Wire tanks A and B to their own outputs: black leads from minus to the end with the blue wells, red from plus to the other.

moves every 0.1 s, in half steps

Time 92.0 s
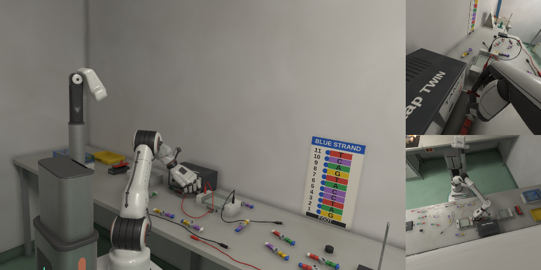C512 R497675666523592532581501441000t525552654i526578657m509564589r486561579l469559572e447581564

hold
hold
R500496500
R501496504t501508497i501492496
R502496506t501505498i500494497
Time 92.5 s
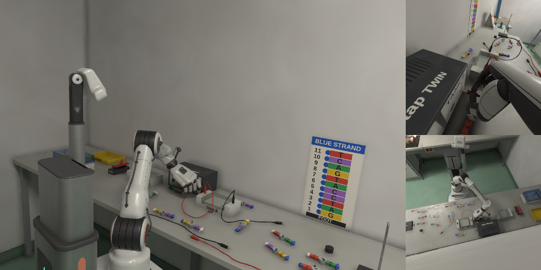C512 R497675667523592533581501441000t526552655i527578657m509564589r486561579l469559572e447582565

R504498505
R502498503
R502498503t501506497
R504498502
R504498502
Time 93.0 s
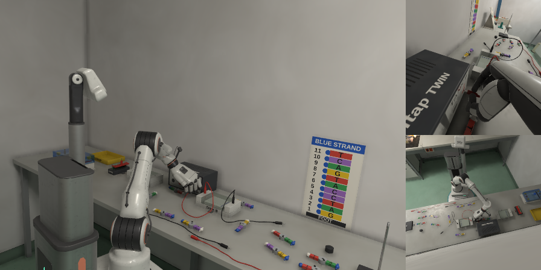C512 R498675669523592533581501441000t525552655i526578657m510564589r486561579l469559572e448583566

hold
R500498497
Rt501507497i501493496
hold
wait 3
R500494500495502504500
